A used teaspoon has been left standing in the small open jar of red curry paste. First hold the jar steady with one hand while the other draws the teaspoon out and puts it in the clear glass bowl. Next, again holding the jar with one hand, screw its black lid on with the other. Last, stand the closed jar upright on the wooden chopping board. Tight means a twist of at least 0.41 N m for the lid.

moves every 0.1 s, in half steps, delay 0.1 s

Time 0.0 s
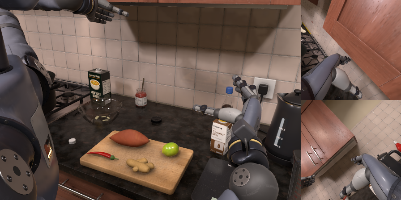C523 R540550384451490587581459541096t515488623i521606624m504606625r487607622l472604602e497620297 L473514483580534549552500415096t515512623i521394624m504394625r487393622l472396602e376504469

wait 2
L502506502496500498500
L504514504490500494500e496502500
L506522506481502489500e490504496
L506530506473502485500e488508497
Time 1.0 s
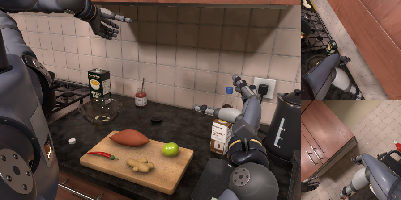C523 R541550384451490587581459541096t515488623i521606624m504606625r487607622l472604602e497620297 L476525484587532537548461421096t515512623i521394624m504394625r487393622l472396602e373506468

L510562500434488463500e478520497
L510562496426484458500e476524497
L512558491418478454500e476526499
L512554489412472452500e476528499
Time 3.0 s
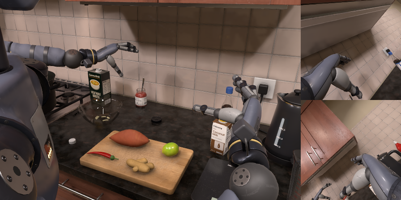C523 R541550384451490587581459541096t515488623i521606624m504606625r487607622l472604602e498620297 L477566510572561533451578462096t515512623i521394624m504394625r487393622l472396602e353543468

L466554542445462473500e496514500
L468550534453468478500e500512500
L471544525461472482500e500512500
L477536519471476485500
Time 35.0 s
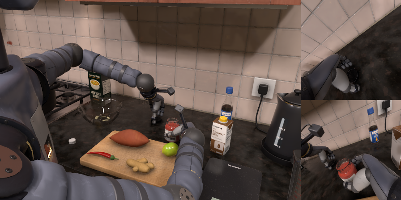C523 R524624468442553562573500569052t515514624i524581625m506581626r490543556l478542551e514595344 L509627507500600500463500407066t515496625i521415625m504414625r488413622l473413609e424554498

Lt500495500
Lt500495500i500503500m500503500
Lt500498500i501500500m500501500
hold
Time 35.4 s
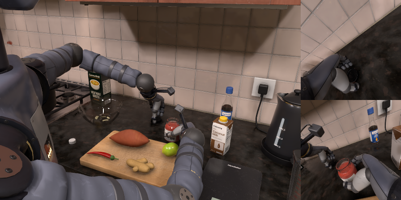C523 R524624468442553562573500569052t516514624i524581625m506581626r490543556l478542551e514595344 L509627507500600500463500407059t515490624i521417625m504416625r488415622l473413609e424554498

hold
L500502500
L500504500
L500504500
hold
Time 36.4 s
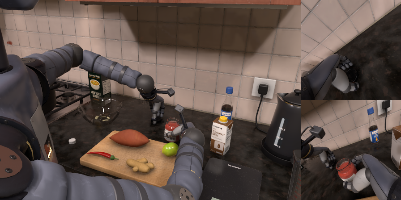C523 R524624468442553562573500569052t516514624i524581625m506581626r490543556l478542551e514595344 L509629507500600500463500407055t515488624i521418626m504418625r488417622l473416609e424555498

L500502500t500496500i500505500m500505500r500505500l500505500
Lt500496500i500505500m500505500r500505500l500505500
Lt500496500i500505500m500505500r500506500l500505500
Lt500501500i500505500m500499500r500506500l500505500
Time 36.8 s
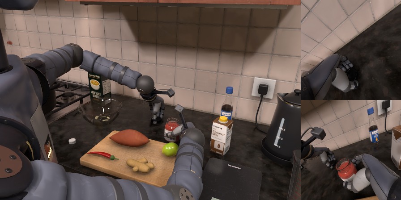C523 R524624468442553562573500569052t516514624i524581625m506581626r490543556l478542551e514595344 L509629507500600500463500407046t515485624i521423626m504423625r488424622l473422609e424555498

Li500506500r500506499l500505500
Li500506500r500506500l500505500
Li500506500r500506500l500505500
L500500498t500493499i499503499m500502499r499500500l500501500
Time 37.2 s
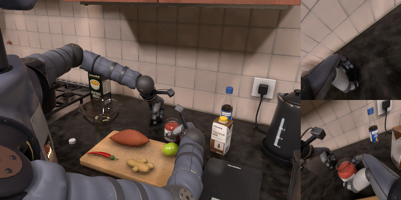C523 R524624468442553562573500569052t516514624i524581625m506581626r490543556l478542551e514595344 L509629507500600500463500407047t515487624i522428626m504422625r488431622l472429609e424555498

L500490498t501484498i499506498m500504499r500498500
L500476500t501476496i499509498m500506499
L500460500i500511497r501503499
L500446498500498500500t501479496i500514497m500507499r500506498l500501500e492482502
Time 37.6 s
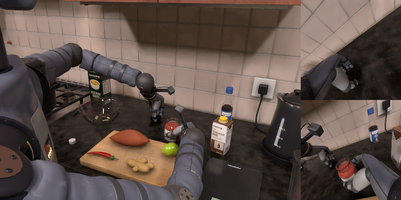C523 R524624468442553562573500569052t516514624i524581625m506581626r490543556l478542551e514595344 L509625507500600500463500407041t515482624i521428626m504423625r487429622l472429609e423554498

L502430494498494500500m500508499e494478498
L503420486494490500500e498480500
L508424468486478501500t500482497i499511498m500506499r501503499l500501500e514480499
L513436447480468499500t499484497i499510498m500505499e534478496
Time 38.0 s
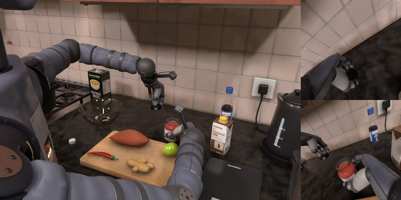C523 R524624468442553562573500569052t516514624i524581625m506581626r490543556l478542551e514595344 L510610504500600496469497405041t516483624i522429625m504424625r487431621l472430609e422550498

L519452429482466501500t499481497i499511498m500506499e550480494
L522464415490468502500t500479495i499512497e566482489
L524472411502478502500t500478495e571480485
L522474415510488504500m500506498
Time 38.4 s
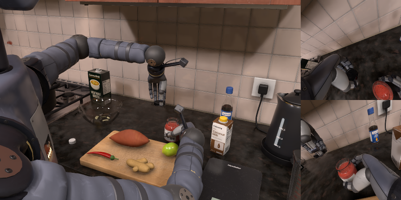C523 R524624468442553562573500569052t515514624i524581625m506581626r490543556l478542551e514595344 L514600487502599487493487401041t516483624i521429626m504424625r487431621l472431609e432546496

L518478427514494503500
L515484441514498503500
L512488455510500504500t499482497i500511498e543482482
L509492470508500502500t499485497i500509498m500505499r500502500e531480484
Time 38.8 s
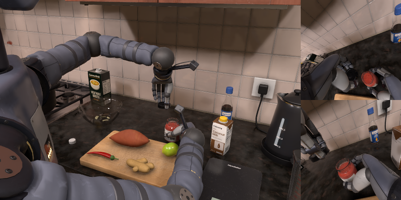C523 R524624468442553562573500569052t515514624i524581625m506581626r490543556l478542551e514595344 L517595473501600497497497400041t516483624i521429626m504424625r487431621l472431609e447543492

L503496486
hold
R500500500 Li499508498r501503499
hold
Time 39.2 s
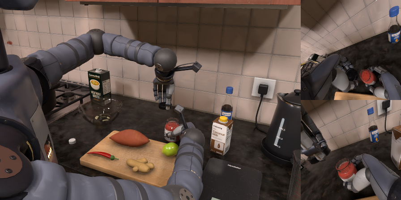C523 R524624468442553562573500569052t515514624i524581625m506581626r490543556l478542551e514595344 L518595470500600500497500400041t515483624i521430626m504424625r487431622l472431609e451540490

hold
hold
L506506500500498500500
Rt501532492 L514514497500496500500e516492491
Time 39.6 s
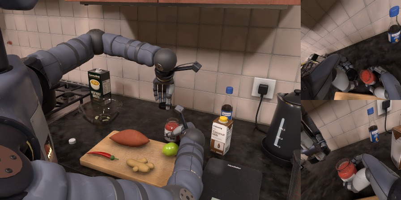C523 R524624468442553562573500569052t515514624i524581625m506581626r490543556l478542551e514595344 L518595470500600500497500400041t515484624i521430625m504425625r488431621l472431609e451540490

L522522497500494500500e525486485
L528526497500494500500e529496485
L526530497500494500500e531508484
L520532499500494500500
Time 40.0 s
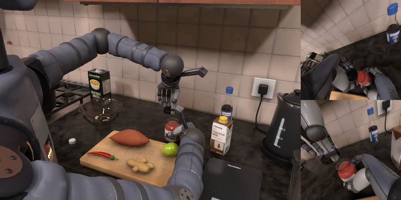C523 R524624468442553562573500569052t515514624i524581625m506581626r490543556l478542551e514595344 L523600470500600500501500400041t515484624i521430625m504425625r488431621l472431609e456539487

L512528499
L504522500
L500516500
L498514500
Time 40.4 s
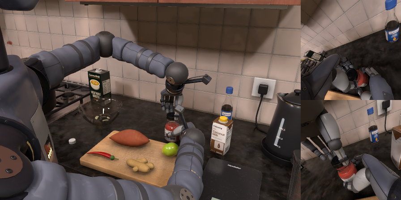C523 R524624468442553562573500569052t515514624i524581625m506581626r490543556l478542551e514595344 L525606470500600500504500400041t515484624i521430625m504425625r488431621l472431609e459542486

L500510498500504500500
L500508498500508500500
L500508498500512500500
L500508498500516500500
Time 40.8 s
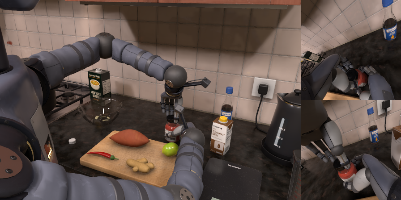C523 R524624468442553562573500569052t515514624i524581625m506581626r490543556l478542551e514595344 L525608469500600500499500400041t515484624i521430625m504425625r488431621l472431609e459543486

L500508498500522500500
L500506498500524500500
L498502500500516500500
Lr500501500
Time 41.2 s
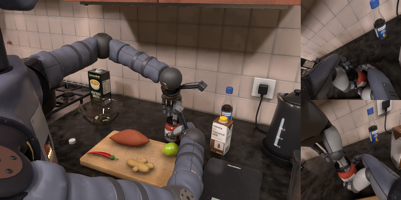C523 R524624468442553562573500568052t515514624i524581625m506581626r490543556l478542551e514595344 L525609469500600500484500401041t516484624i521429625m504425625r488431621l472431609e456543488

L500502500t498483497i500509498
Rt503532493 Lt498480497i500510498m501505499r500502500
Lt499477495i500512497m501506498
hold
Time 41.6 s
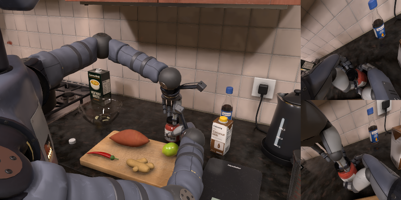C523 R524624468442553562573500568052t515514624i524581625m506581626r490543556l478542551e514595344 L526609469500600500483500401041t515483624i521429625m504425625r487431621l472431609e456543488

L500502500500502500500r500503500
L500500500500514500500
L500500498500530500500e477492511
L498502496500546500500m500507499r501504499
